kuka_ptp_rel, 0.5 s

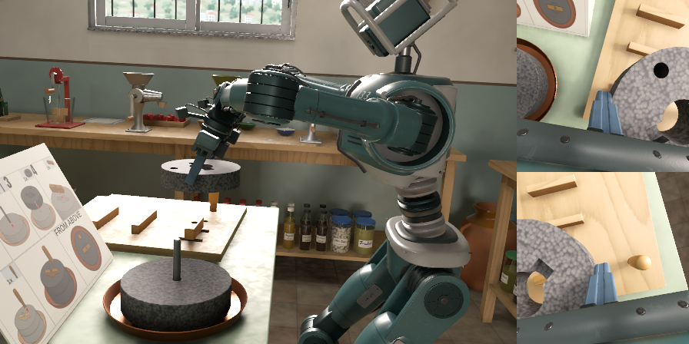R joints 102 33 -100 108 -105 80 -101, 505 -109 185, 40 -4 -92, -4 -100 3, 0. L joints 103 33 -100 107 -105 80 -104, 508 109 187, 40 4 -91, 1 -100 -4, 0. Torso joints 396. Base. Camera 272 1232 473, 7 -97 -22, -100 -8 5

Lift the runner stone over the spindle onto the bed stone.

R: PTP_REL {A1 -0.01, A2 0.12, A3 0.00, A4 0.06, A5 -0.01, A6 -0.05, A7 -0.04}
R: GRIP(0.1)
L: PTP_REL {A1 0.01, A2 -0.11, A3 0.00, A4 -0.05, A5 0.01, A6 0.05, A7 0.04}
L: GRIP(0.2)
SET_base({forward -3.8, left 57.5, turn_left 0.46})
